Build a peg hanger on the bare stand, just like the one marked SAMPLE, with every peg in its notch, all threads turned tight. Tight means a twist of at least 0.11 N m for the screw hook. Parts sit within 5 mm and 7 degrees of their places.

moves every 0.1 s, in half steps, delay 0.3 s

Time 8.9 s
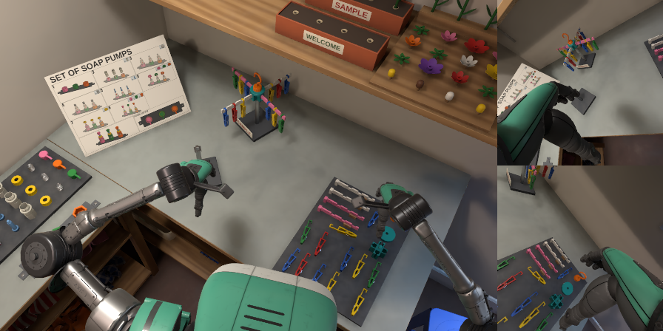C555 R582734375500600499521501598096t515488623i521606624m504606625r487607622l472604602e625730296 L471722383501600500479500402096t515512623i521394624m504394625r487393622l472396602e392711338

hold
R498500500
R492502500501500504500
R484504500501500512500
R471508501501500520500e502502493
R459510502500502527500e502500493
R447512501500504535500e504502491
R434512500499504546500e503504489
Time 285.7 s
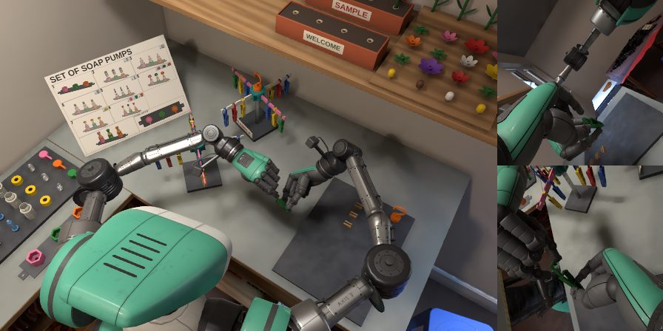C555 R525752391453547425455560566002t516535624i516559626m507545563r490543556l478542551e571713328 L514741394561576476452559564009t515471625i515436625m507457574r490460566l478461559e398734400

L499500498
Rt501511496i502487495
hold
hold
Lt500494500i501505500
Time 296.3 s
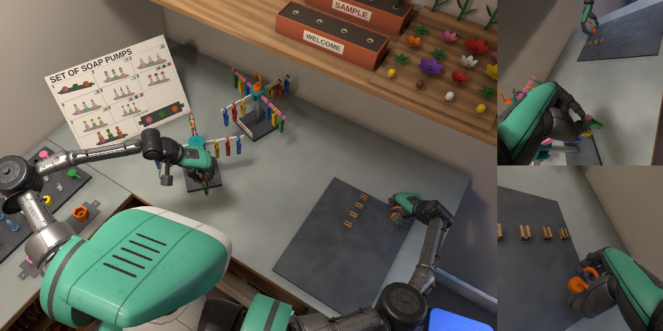C555 R615791403499600499482500598044t515517624i521576625m504576625r487577622l472579609e579726311 L465753413504600504403505474000t515463624i516441626m507455562r490457556l478458551e358708384

Rt500503500i500496500m500495500r500495500l500495500 Lt500502500i499497500
Rt500504500i500496500m500495500r500494500l500495500 Lt500505500i499496500m500501504r500500503l500501503
Rt500504500i500496500m500495500r500495500l500495500 Lr500501504
Rt500504500i500496500m500495500r500494500l500495500 Lt500503500m500501508r500502507l501502506
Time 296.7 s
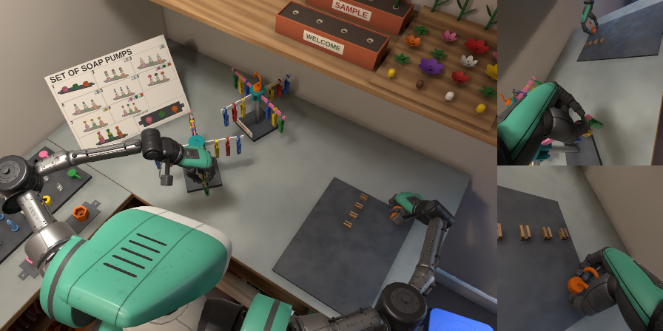C555 R615791403499600499482500598033t515522624i521571625m504570625r488571622l472573609e579726311 L465753413504600504403505474003t515465624i516440626m507455562r490457556l478458551e358708384

Rt500499500i500501500m500498500r500494500l500495500 Lm499500504l500501504
Rt500506498i500498499m500499499r500497500 Lr500500504l500500503
Rt501513497i500495499m500498499 Lm500500502r500500502l500500502
Rt501518495i500492498m500497498 Lm500500502r500500502
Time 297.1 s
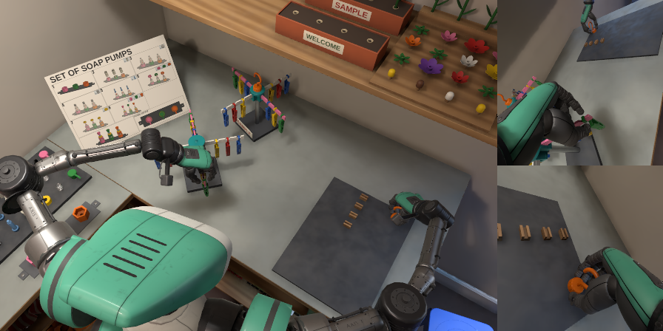C555 R615791403499600499482500598025t515525624i521567625m504564625r488564622l472567609e579726311 L465753413504600504403505474009t515470624i515436626m507456566r490458559l478459553e358708384

Ri500492498m500495498 Lm500500502
Ri500490497m500493498r500499500l500499500 Lm500500502r500500502l501500501
Rt500509498i499493498m501494498 Lm500500502
Lm500500502
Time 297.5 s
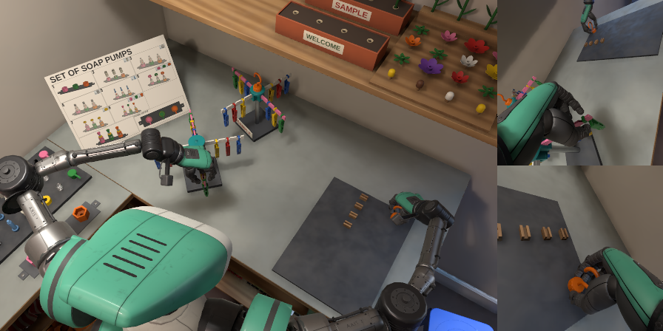C555 R615791403499600499482500598022t515528624i521566625m504565625r487560622l472563609e579726311 L465753413504600504403505474009t515470624i515435626m507457570r490459564l478460558e358708384

Lm500500502l500501501
hold
hold
hold
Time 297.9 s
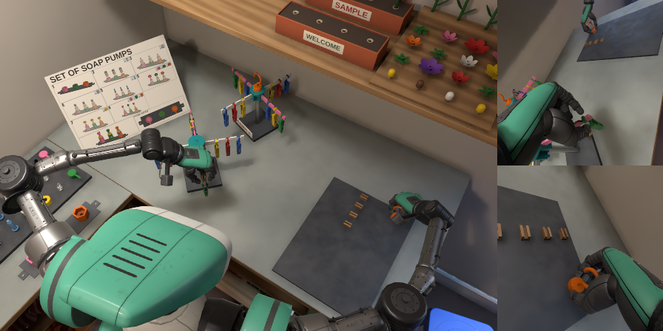C555 R615791403499600499482500598022t515528624i521566625m504564625r488559622l472562609e579726311 L465753413504600504403505474009t515470624i515435626m506457573r490459566l479460559e358708384

hold
R500494500 L500492500
R500486500 L500482500
R498466501 L498462501
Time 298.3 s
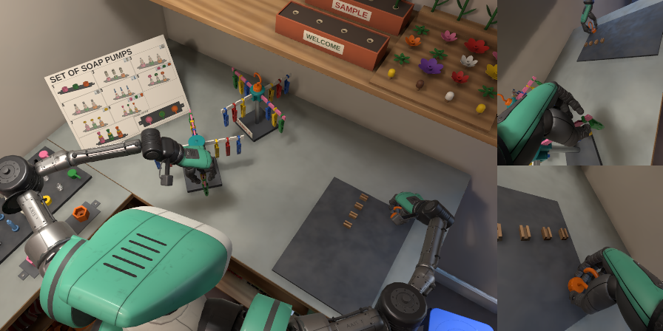C555 R615791403499600499482500598022t515528624i521566625m504564625r488559622l472562609e579726311 L465753413504600504403505474009t515470624i515435626m507457574r490459566l478461560e358708384

R494446500e504472490 L494446502
R471434507 L481444512
R441436515500498500500 L464452523499500503500
R406448524498496501500 L449466535497498503500
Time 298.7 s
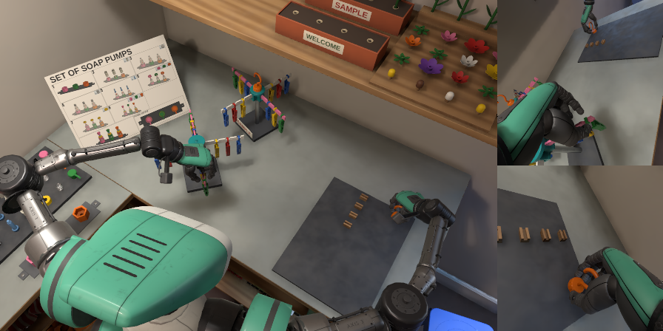C555 R615789403499600499482501598022t515527624i521566625m504564625r488559622l472562609e579725310 L465749413504600503403505474009t515470624i515435626m507457574r490459566l478461560e359707384

R383456531500496500500t501513497 L443470542
R372462536500494500500t501514496i500492498e500476496 L442474544499498503500
R371464534t501516496i500491498m500494498e498472505 L442474543499498503500
R371464534500496500500 L442476543497496503500
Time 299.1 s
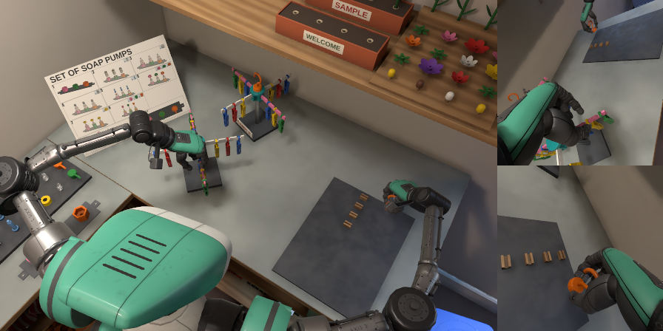C555 R604776406499600499481501598022t515527624i521566625m504564625r488559622l472562609e580719306 L459740417503600503404504474009t515470624i515435626m507457574r490459566l478461560e356706382

R371464534500496500500 L440478543e488500485
R370462537501494502500 L440478543499496503500e491494488
R371464534 L438480544
R371464534500496500500t501512497i499492498 L438482544499496503500
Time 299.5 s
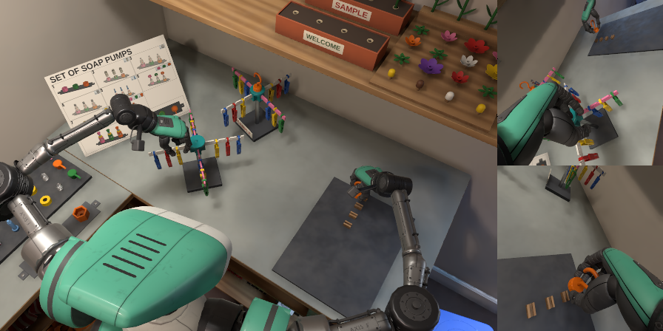C555 R578769413500600499478501598022t515528624i521566625m504564625r488559622l472562609e580714307 L447735426501600501404502472009t515470624i515435626m507457574r490459566l478461560e353707379

R371464534500494500500t501510497i499494498m500495498e474470558 L438484544499496503500
R371464534e469466558 L440484543499496503500
R371464534501496502500e462466562 L440484543
R371464534500496500500 L438486544500496500500
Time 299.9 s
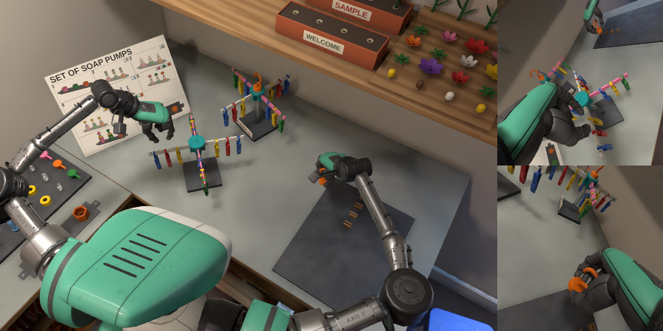C555 R552762420500600499475501597022t515528624i521566625m504564625r488559622l472562609e577710315 L434731435500600501405500470009t515470624i515435626m507457574r490459566l478461560e351707377

R371464534500494500500 L438488544500496500500
R371462534 L438490544501494502500
R373464531501496502500e435470565 L437490542499496503500
R373464533500496500500e425468565 L437490542498496501500
